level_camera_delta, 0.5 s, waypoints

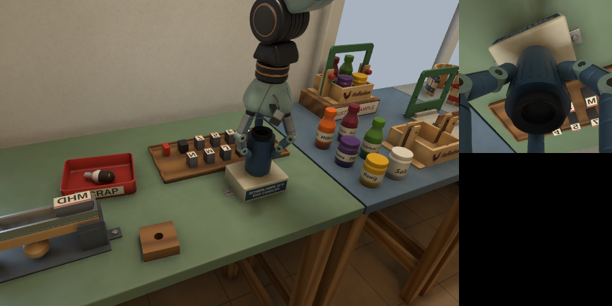R 87 353 565, -1 100 0, -90 -1 45, 48, tips 0 -30 146, 29 17 146, -28 17 146. Base. Camera 453, 3 55 84, 100 -6 0

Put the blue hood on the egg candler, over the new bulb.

R498502498500619501485t500530485i461477475m538479477 B500500500
